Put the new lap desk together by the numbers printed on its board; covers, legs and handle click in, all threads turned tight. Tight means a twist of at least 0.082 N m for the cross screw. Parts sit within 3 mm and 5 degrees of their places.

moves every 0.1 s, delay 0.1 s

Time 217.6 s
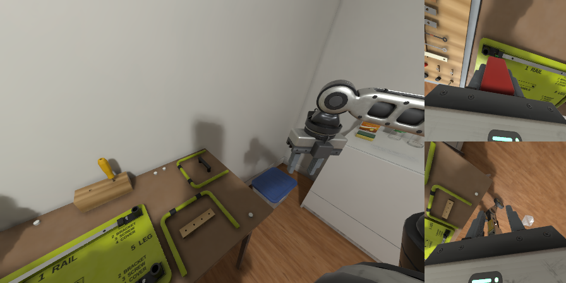C534 R565578324500600500599500490046e619529277 L344600261499600499574501567042e375540196 E475534

L500508500
hold
L499509500
hold
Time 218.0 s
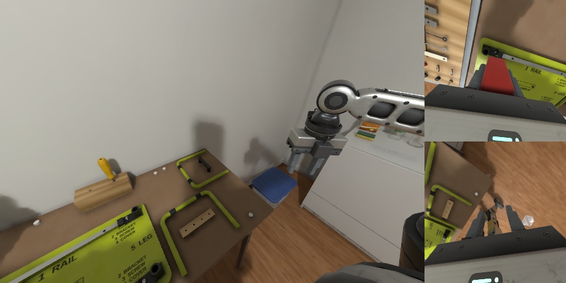C534 R565578324499600500599501490046e619529277 L344600261499600500574501568042e375540196 E475534

L500508500
hold
hold
hold
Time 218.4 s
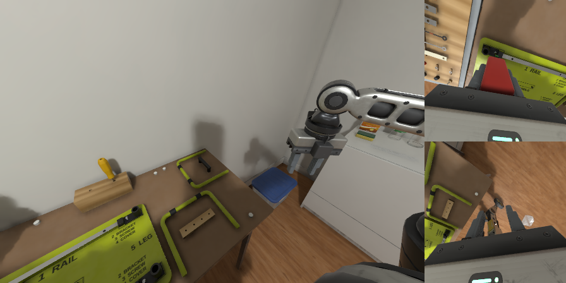C534 R565578324500600500599500490046e619529277 L344600261499600500573501568042e375540196 E475534

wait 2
L500508500500499500500
L500508500500497500500
L500505500
L499501500501499499500
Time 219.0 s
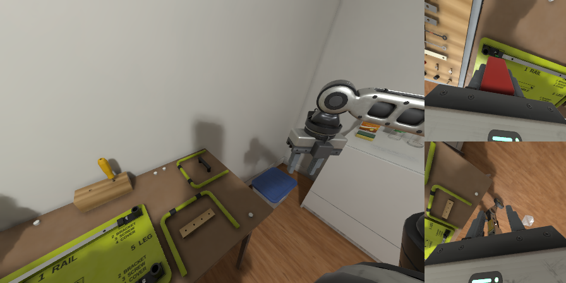C534 R565578324500600500599500490046e619529277 L344600261499600499572501570042e375540196 E475534

L499496499
L500491500
L501491500
hold
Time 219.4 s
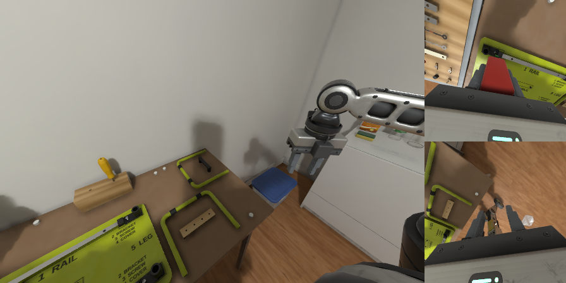C534 R565578324500600500599500490046e620529277 L344598260500600500571500570042e375540195 E475534

hold
hold
hold
L500488500
L502478498500499500500
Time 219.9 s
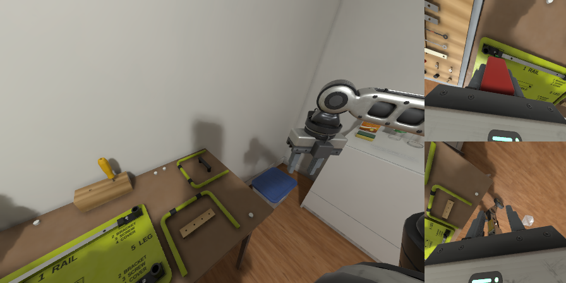C534 R565578324500600500599500490046e620529277 L344598260500600500571500570042e375540195 E475534

L510476488500495500500
L519480476500491500500
L527489464500488500500
L533497458500486500500
